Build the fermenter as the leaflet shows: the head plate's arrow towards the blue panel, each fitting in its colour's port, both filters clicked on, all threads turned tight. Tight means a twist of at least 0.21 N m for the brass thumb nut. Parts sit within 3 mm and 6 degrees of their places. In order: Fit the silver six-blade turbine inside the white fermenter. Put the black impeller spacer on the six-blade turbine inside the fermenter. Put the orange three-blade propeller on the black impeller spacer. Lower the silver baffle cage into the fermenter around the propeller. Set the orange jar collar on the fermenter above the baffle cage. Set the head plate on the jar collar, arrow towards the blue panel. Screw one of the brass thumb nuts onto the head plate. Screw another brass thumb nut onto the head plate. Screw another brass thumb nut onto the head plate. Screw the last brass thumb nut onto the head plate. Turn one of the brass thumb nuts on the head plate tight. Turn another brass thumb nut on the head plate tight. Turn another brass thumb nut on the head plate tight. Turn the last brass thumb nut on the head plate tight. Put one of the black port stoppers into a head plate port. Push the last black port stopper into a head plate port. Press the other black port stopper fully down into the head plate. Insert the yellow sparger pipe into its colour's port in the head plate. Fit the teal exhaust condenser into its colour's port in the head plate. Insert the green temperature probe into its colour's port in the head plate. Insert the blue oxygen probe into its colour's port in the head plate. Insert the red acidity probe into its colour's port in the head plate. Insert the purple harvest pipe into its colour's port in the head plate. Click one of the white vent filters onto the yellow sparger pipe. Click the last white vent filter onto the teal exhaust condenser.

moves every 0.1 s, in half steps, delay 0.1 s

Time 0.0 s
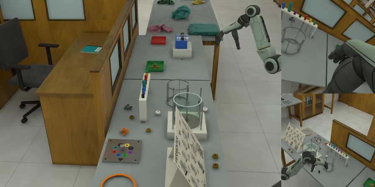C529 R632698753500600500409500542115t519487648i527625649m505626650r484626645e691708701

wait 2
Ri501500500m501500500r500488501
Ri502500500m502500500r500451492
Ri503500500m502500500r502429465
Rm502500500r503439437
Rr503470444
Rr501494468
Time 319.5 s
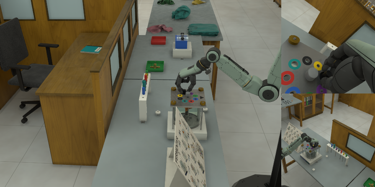C529 R556729665493600501404493525017t520540648i532576650m507576650r487548577e661714633

Rm501499500
R502498499t500493502
R500490500i500499500
R500480500t500497501
R500472500t500503500
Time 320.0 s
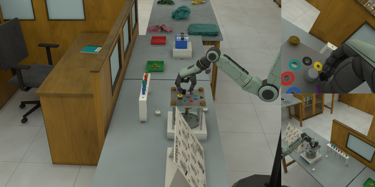C529 R556728665493600501403493525027t519531649i531577650m508577650r487549579e661714633

R500478500t500505499
hold
R500498500
hold
Rt500499500i500501500
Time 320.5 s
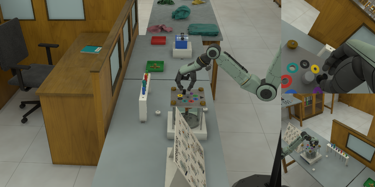C529 R556724665493600501404493525022t519535649i531577650m508577650r487549579e659714634

R492488509501502502500t500497500i500504500m500503500
R482472521501504502500
R463468540500508500500
R448474559499510498500
R439478570500512500500
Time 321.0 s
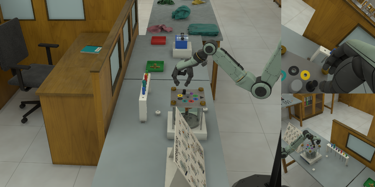C529 R550719671493600502405493529028t519532649i531580650m508580650r487549579e653712637

R436480572500512500500
R436484572500512500500
R434486573501512502500
R434488573501512502500
R435488575501512502500
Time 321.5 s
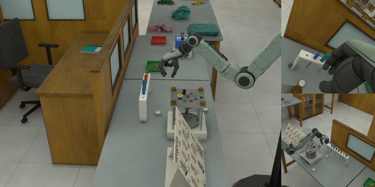C529 R532714691494600502408494540029t519532649i531581650m508580650r487549579e634702648

R435488575503512500500
R436488572504512502500
R436488572503512503500
R436488572501512502500
R437488571501512502500
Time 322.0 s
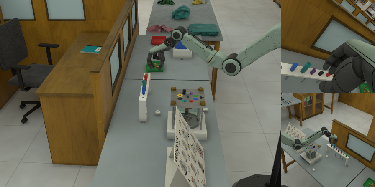C529 R515711712495600503413494550029t519532649i531581650m508580650r487549579e618688659

R442490564503510503500
R451492553503508503500
R462492541503508503500
R476494527
R489498512501502502500
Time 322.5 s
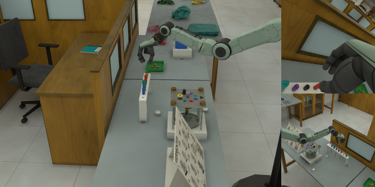C529 R501708727495600504418494557029t519532649i531581650m508580650r487549579e606669669

hold
hold
hold
hold
hold
R500510500e500510500
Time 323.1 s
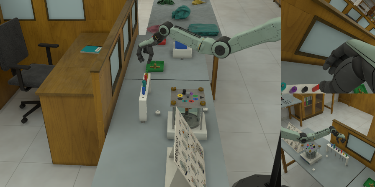C529 R501708727494600504418493557029t519532649i531581650m508580650r487549579e605667669

R500524500e500526500
R502540499e500540500
R500550500e502544499
R500550500e502544499
R500544500e500542500
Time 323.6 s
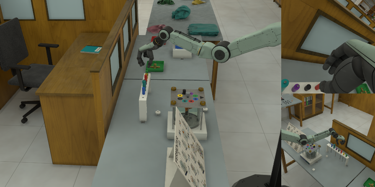C529 R501717727494600504418493557029t519532649i531581650m508580650r487549579e605675669

R500540500e500542500
R500540500e500542500
R502532499e500540500
Re500526500
R499502498
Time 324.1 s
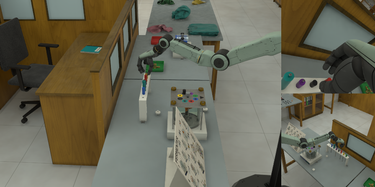C529 R501728727494600504418493557029t519532649i531581650m508580650r487549579e605686669

hold
hold
hold
R500526500
R500550500
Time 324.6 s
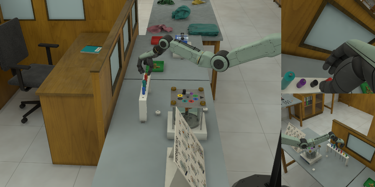C529 R500728727494600504418493557029t519532649i531581650m508580650r487549579e605687669

R500556500
R500548500
R502538499
R502530499t500503500i500498500m500498500
R500522500
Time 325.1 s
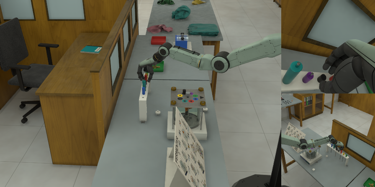C529 R500741727495600504418493557029t519532649i531581650m508580650r487549579e606688669

R500518500t501508499i500496499m500496499r500500499
R500510500t500501500i500497500m500498500r500500501
Rt500505499i500497499m500497499r500500499
Rt500498500i500499500m500500501r500500501
Rt500502500i500498500m500497500
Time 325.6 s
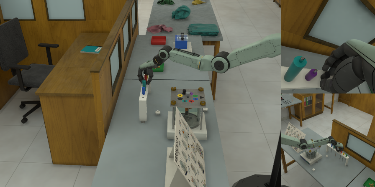C529 R500745727494600504418493557018t520538648i531576649m508576649r487549579e606688669

Rt500502501i500497501m500496501
Rm500494500
Rt500504500i500495500m500494500
Rt500505500i500494500m500494500
Rt500501500i500494500m500497500
Rt500504499i500498499m500498499r500500499
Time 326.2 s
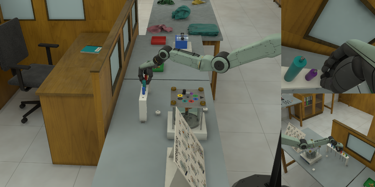C529 R500745727494600504418493557011t520540649i531571650m508569651r487549580e606689669

Rt501511496i499497498m499496497r500500497
Rt502517494i498495497m499494496r500500496
Ri498493497
Ri498491497m500493497r500500497
Rt501514496r500500497
